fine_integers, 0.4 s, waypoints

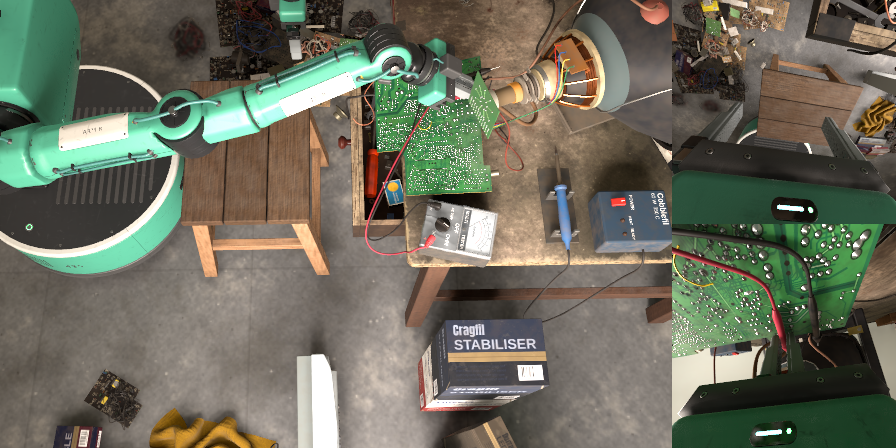R 981 -157 813, 80 -3 -60, 7 100 4, 8. L 646 32 756, 0 0 -100, 0 -100 0, 110. Camera 739 -808 1888, -2 34 -94, 100 -1 -2
98077,-15738,81251,956,22068,107,807,64610,3162,75592,-31402,1,40,11000

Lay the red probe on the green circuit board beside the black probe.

98460,-15732,81193,969,21990,147,2307,64613,3194,75588,-31408,-1,24,11000
